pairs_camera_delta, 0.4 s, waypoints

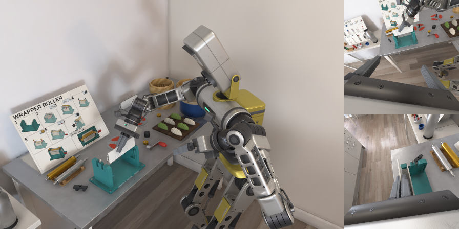R -229 148 1244, -42 90 -13, -81 -30 51, 2. L 57 126 1005, -68 31 67, 71 4 70, 110. Base. Camera 1794, -1 -86 -51

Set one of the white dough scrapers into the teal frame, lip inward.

R: position x=-3 y=+4 z=+2 rotation rx=+0.5 ry=+0.0 rz=+0.0 grip=-2 | L: position x=+0 y=+0 z=+0 | base forward=+0 left=+0 turn_left=+0.0
